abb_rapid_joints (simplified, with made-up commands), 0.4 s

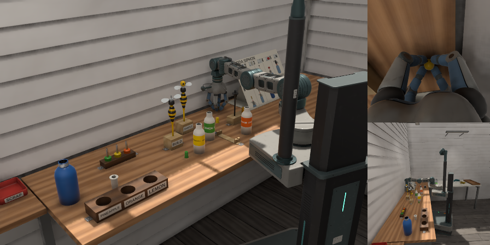R joints 24 -35 88 6 3 86 47, 753 34 20, 0 0 -100, 78 -62 0, 21, tips 0 -19 157, 20 0 156, 0 21 157, -20 0 157. Torso joints 579. Base. Camera -1090 977 859, 85 -34 -41, -38 -92 -3
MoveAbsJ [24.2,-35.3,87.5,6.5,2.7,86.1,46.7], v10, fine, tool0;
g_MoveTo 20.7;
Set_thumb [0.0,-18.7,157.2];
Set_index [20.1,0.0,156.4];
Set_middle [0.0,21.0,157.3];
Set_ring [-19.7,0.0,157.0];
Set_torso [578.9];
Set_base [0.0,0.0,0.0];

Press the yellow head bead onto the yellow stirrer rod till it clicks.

MoveAbsJ [24.7,-36.0,84.3,10.1,2.5,85.7,47.1], v40, fine, tool0;
g_MoveTo 5.5;
Set_thumb [0.0,-11.2,154.1];
Set_index [10.2,0.0,151.9];
Set_middle [0.0,8.3,151.5];
Set_ring [-8.4,0.0,151.7];
Set_torso [577.3];
Set_base [0.2,0.0,0.0];
